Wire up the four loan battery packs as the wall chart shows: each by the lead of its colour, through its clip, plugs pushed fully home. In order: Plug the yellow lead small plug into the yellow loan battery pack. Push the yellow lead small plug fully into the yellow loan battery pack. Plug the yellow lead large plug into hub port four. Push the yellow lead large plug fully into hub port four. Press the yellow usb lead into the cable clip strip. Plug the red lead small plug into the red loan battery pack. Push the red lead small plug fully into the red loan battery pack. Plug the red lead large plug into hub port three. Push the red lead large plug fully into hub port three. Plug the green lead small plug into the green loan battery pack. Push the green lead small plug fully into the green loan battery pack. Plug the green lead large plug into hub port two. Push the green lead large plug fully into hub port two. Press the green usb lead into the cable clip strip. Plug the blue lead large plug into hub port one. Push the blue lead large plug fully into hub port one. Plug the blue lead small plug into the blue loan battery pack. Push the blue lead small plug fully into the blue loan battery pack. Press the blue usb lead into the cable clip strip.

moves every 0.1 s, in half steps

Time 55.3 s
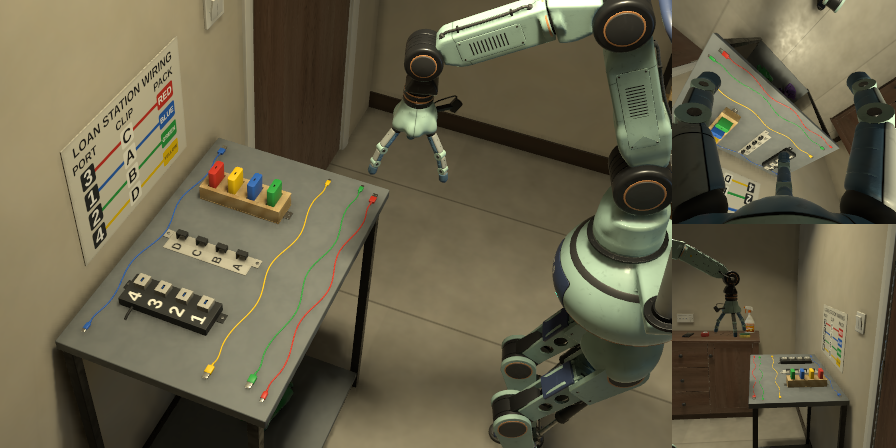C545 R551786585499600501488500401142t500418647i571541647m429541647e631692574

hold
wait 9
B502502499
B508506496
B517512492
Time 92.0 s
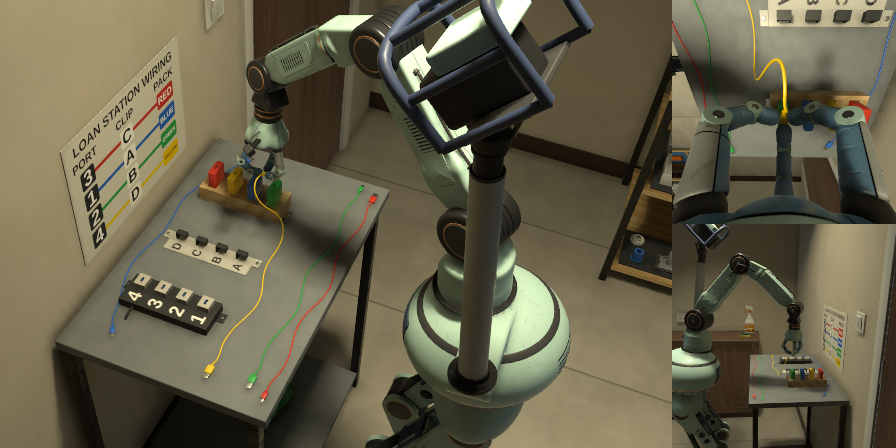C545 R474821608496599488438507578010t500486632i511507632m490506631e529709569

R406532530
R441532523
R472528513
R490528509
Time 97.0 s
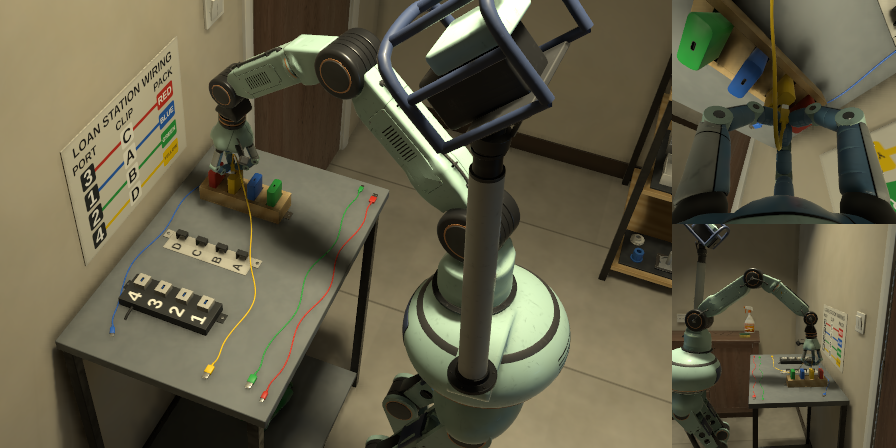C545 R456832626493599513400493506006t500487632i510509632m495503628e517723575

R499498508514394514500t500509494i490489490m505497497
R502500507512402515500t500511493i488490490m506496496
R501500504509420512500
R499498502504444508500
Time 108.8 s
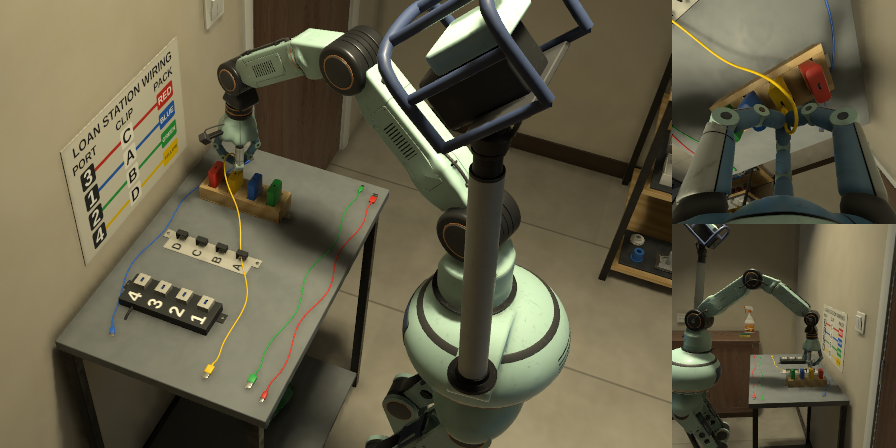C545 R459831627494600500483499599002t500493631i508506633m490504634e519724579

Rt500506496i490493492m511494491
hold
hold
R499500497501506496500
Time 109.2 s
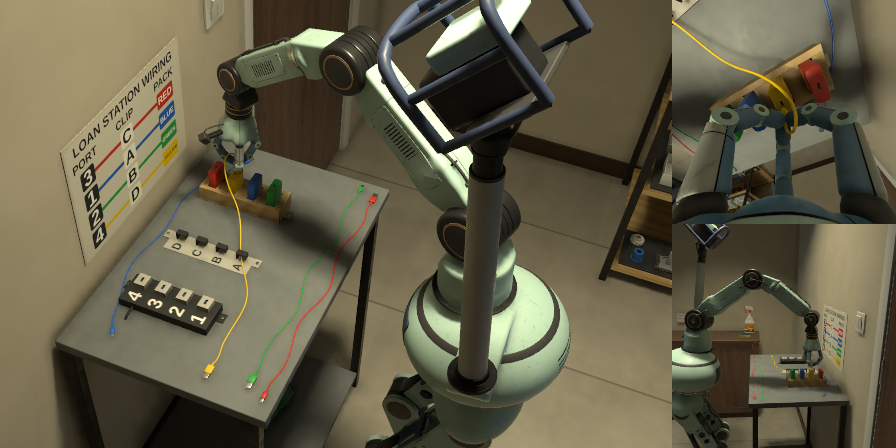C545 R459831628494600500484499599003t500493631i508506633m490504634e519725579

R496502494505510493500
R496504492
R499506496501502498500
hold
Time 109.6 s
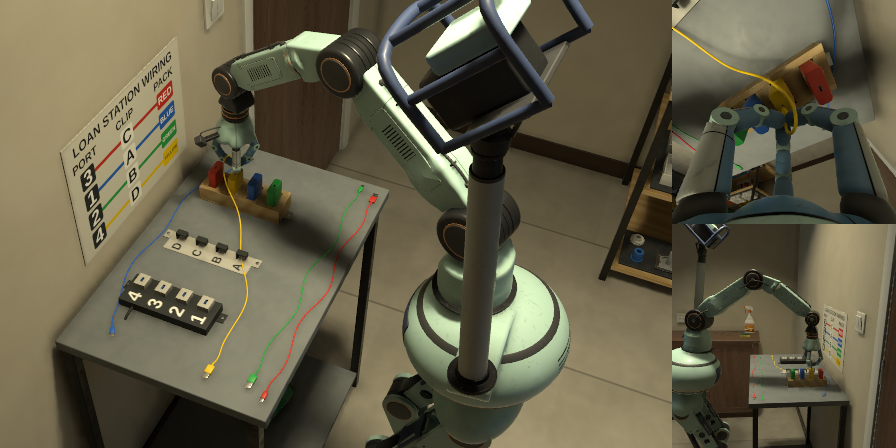C545 R459832626497600502488498599002t500493631i508506633m490504634e517725578

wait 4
R500502500
hold
R500504500
R500504500
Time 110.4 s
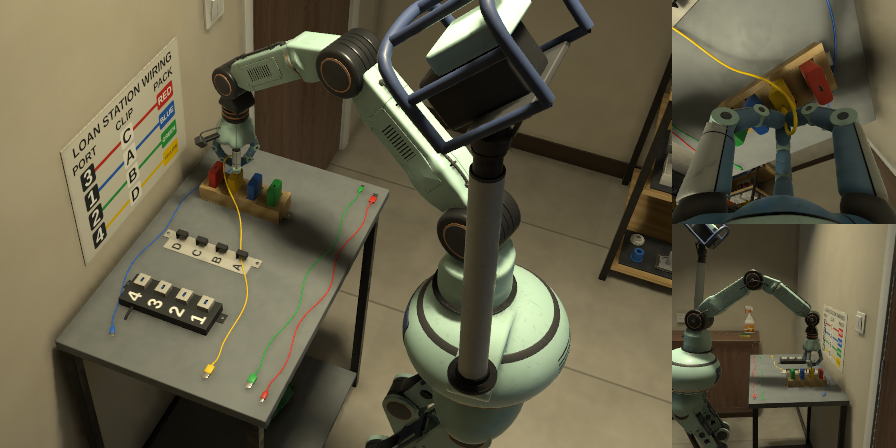C545 R459832626497600502488498599003t500493631i508506633m490504634e517726578

R500506500
R500506500t500507496i488492491m513494490
R500508500t500508495i487491489m514493488
R500510500i486491488m515492487
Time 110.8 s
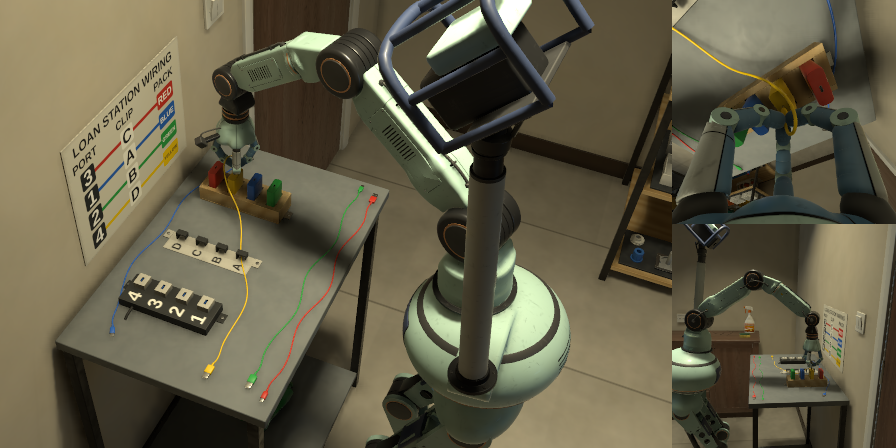C545 R459832626497600502488498599002t500493631i508506633m490504634e517726578

R500512500
R500512500
R500512500
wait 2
R500512500
R500516500
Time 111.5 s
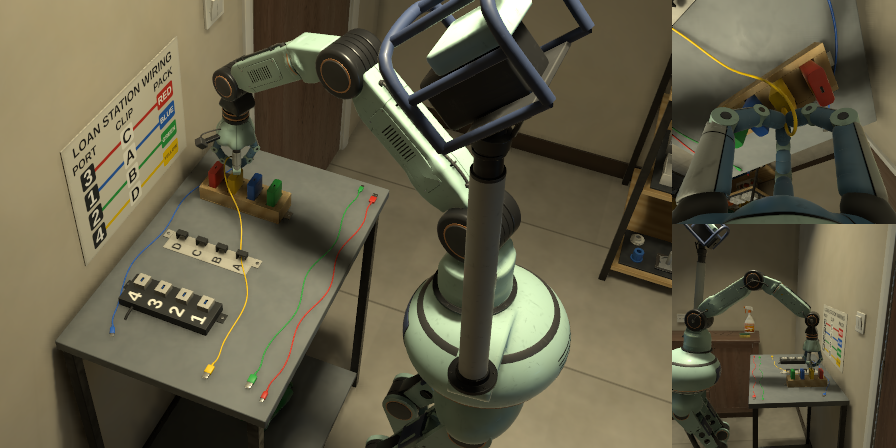C545 R459833626497600502488498599003t500493631i508506633m490504634e517726578

R500518500
R500518500
R500516500
R500516500
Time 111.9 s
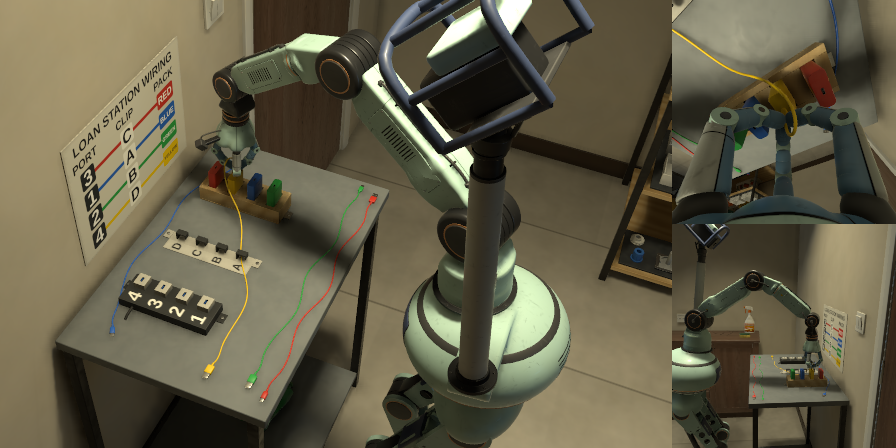C545 R459834626497600502488498599003t500493631i508506633m490504633e517726578

hold
hold
R500510500
R500504500i486491489m515493488
R500502500t500502498i493495493m509496492
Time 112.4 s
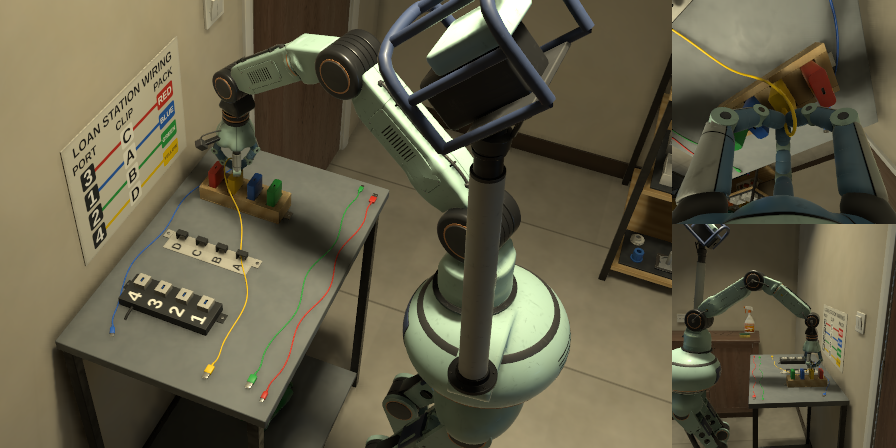C545 R459834626497600502488498599003t500493631i508506633m490504633e517726578

Rt500490502i505502498m497503497
Rt500482502i514507499m488508499
Rt500481504i515508501m486510501
Rt500486502m489507502
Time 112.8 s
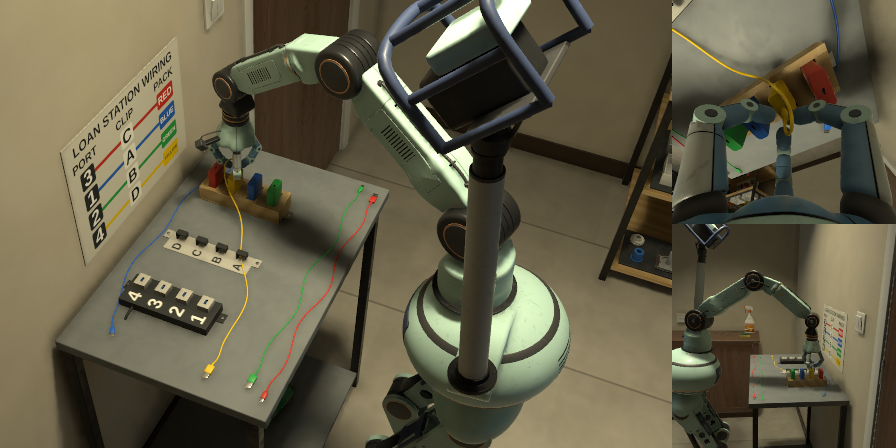C545 R459834626497600502488498599026t500478633i518510632m482510632e517726578

Rt500496500i505503501
hold
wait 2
R501498503
R517484512
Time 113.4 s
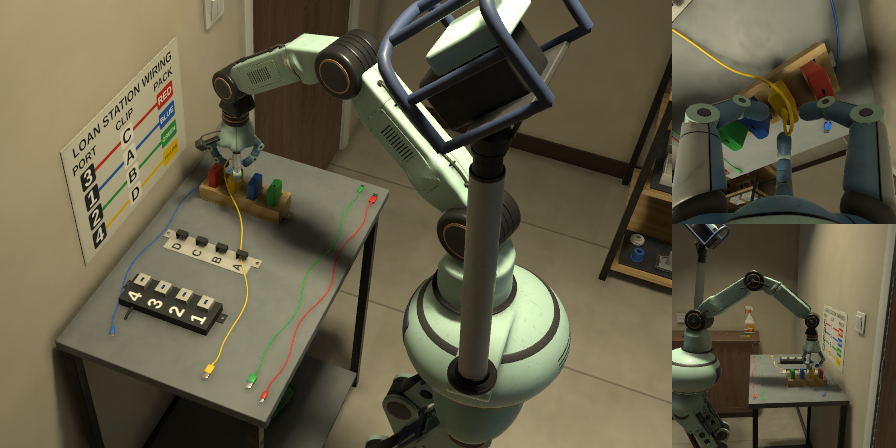C545 R459834627497600502488498599037t500474633i523513633m477513633e517726578

R530464523
R530442523
R522432516
R513448507
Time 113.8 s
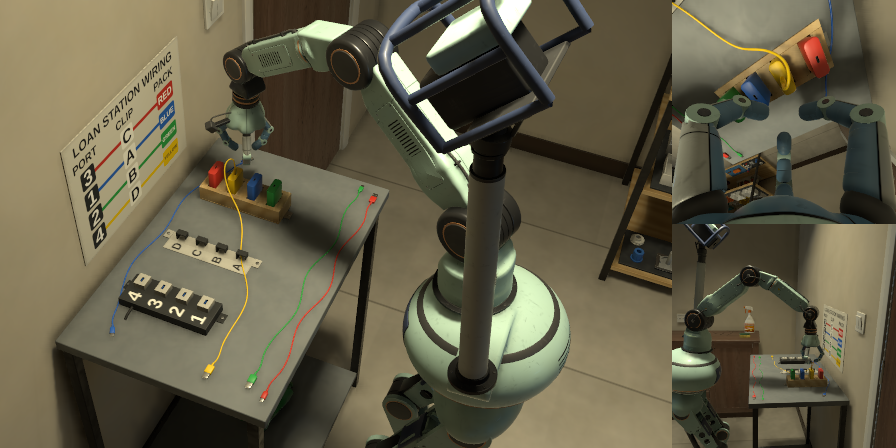C545 R465823631497600502488498599037t500474633i523513633m477513633e522720578

R503472499
R498480487
R500476470
R501480437
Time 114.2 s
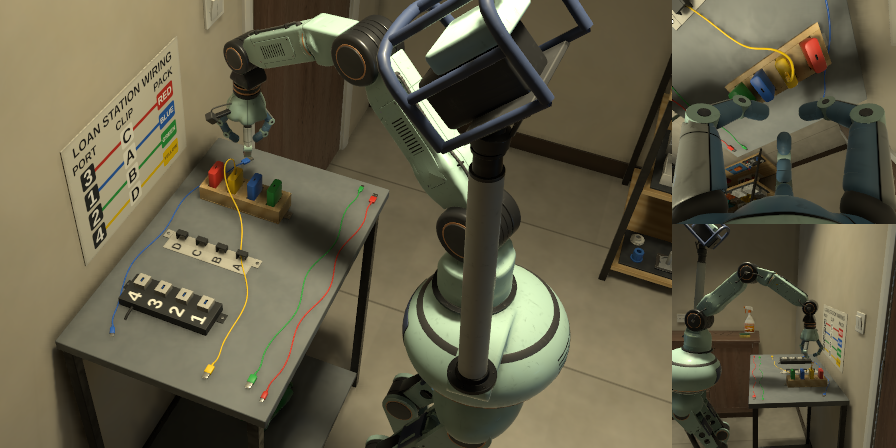C545 R465817628497600502488498599037t500474633i523513633m477513633e524716575

R499490406
R495504388498494499500
R490520384498488499500
R483538394496474499500
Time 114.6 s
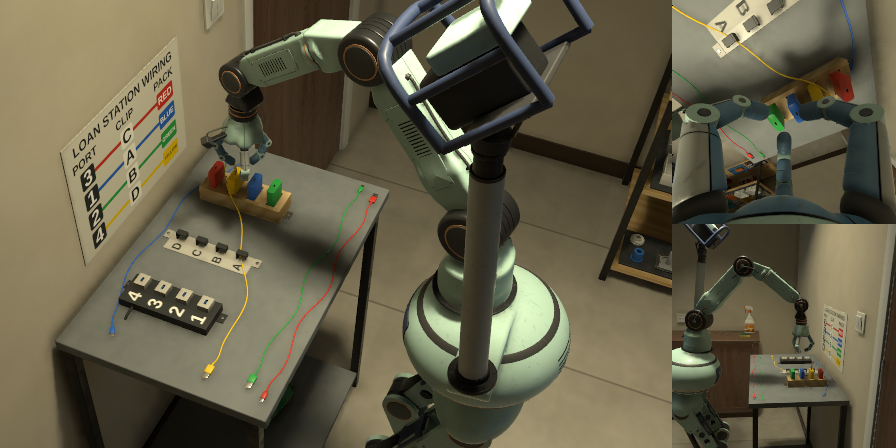C545 R464818605497600502484498599037t500474633i523513633m477513633e526709564

R477550405494464500500
R479548429494464500500
R483538453496470501500
R481546459495466502500
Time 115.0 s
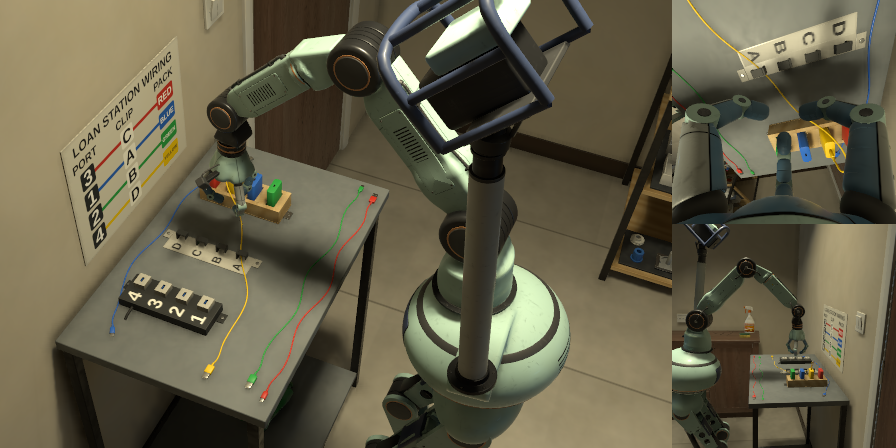C545 R459827589498600498459501591037t500474633i523513633m477513633e521711560

R478558456495464502500
R481562464495470502500
R486558474496478501500
R494546487497490501500
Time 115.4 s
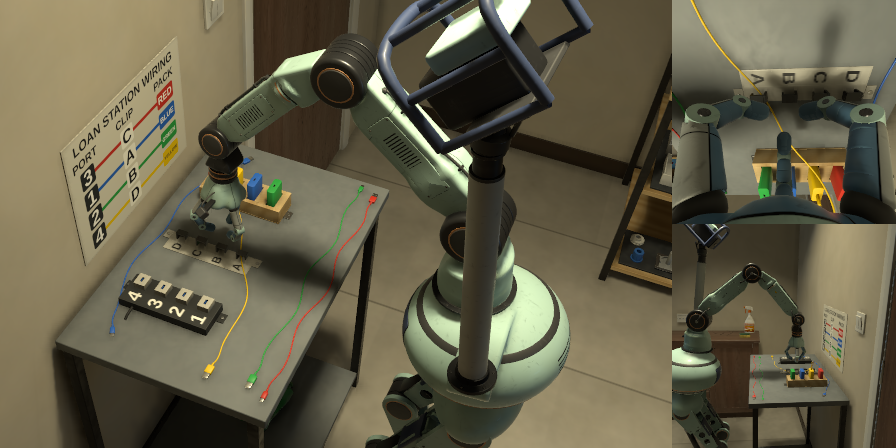C545 R455840581498600494440504580037t500474633i523513633m477513633e514718560

R499536496
R500530500
R500526500
R500518500
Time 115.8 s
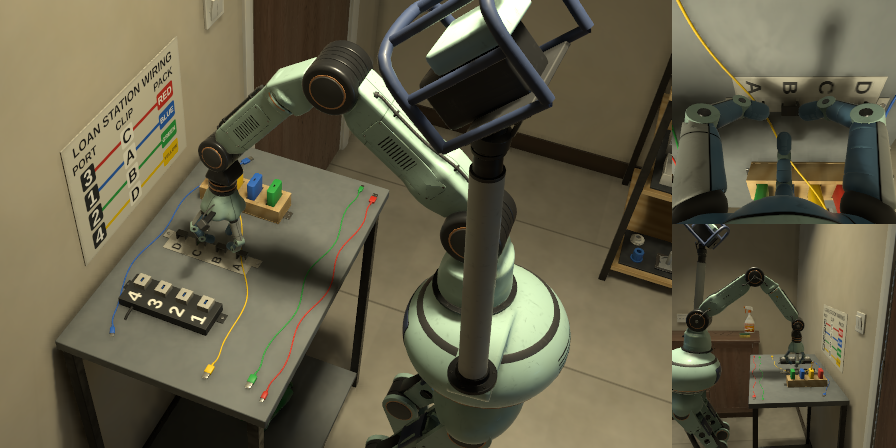C545 R455847581498600493439504579037t500474633i523513633m477513633e511722561

R500508500
R500502500
hold
hold
R503508499
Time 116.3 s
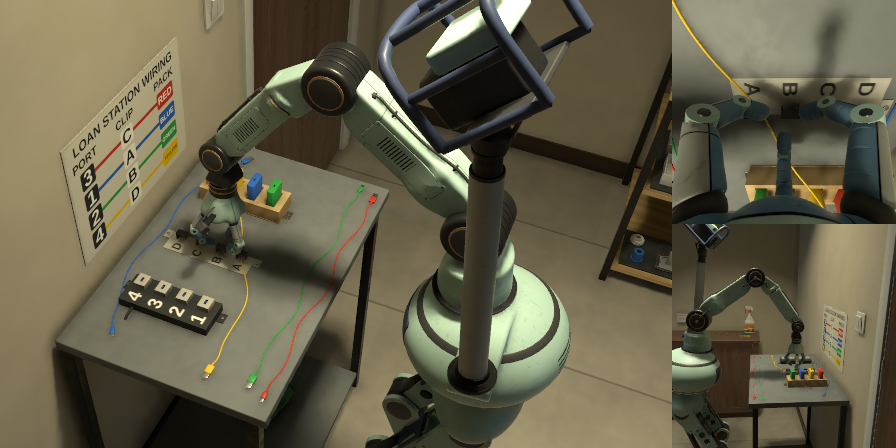C545 R455848581497600493439504579037t500474633i523513633m477513633e510723561

R506516496
R506524496
R506526496
R503524497
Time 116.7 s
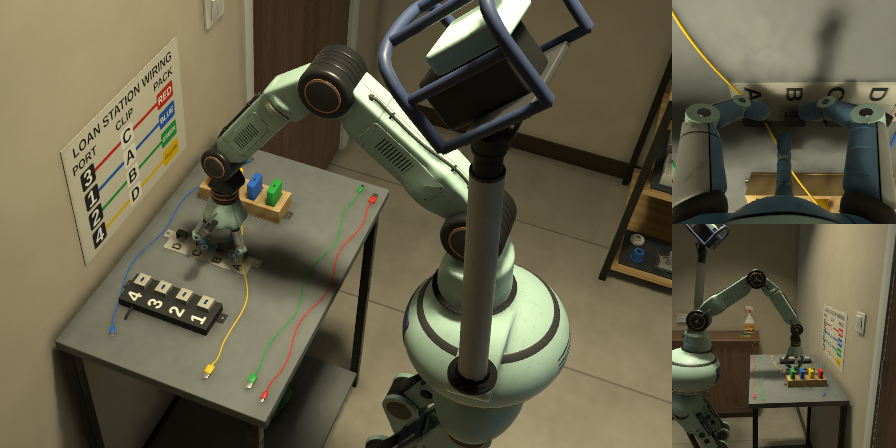C545 R456852580497600493439504579037t500474633i523513633m477513633e509725562

R500518500
R500510500
hold
hold
hold
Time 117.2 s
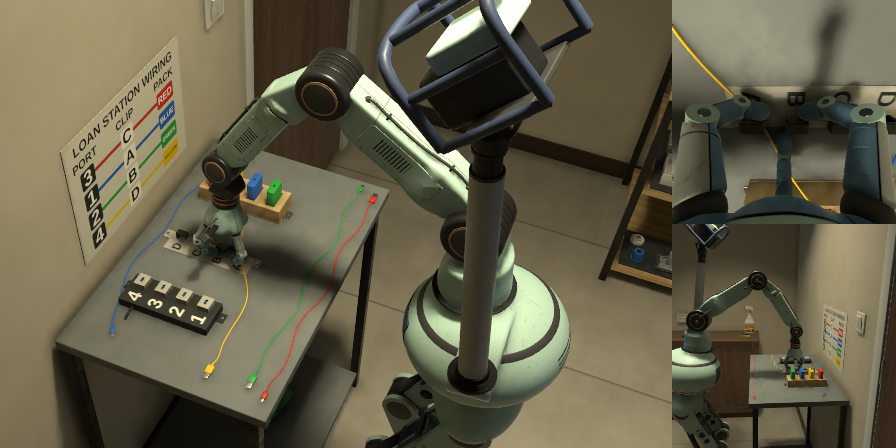C545 R456855580497600493439504579037t500474633i523513633m477513633e508726562

R500502500
R500504500
R500504500
R500504500
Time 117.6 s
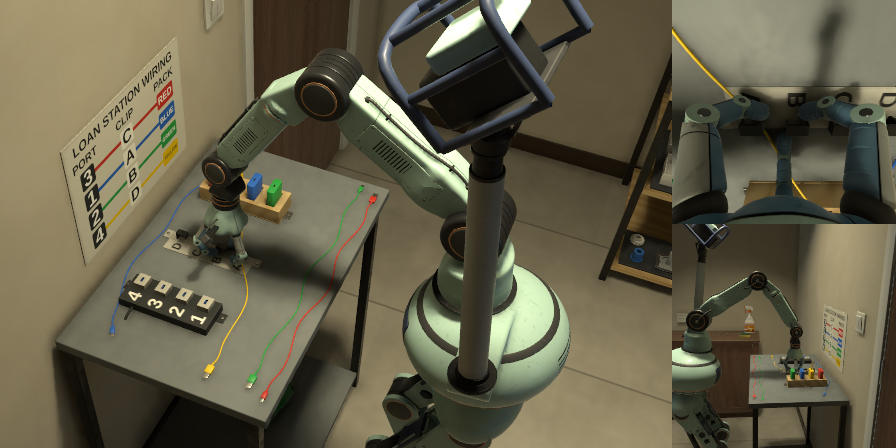C545 R456856580497600493439504579037t500474633i523513633m477513633e507727562

R500504500
R500504500
R500504500
R500506500
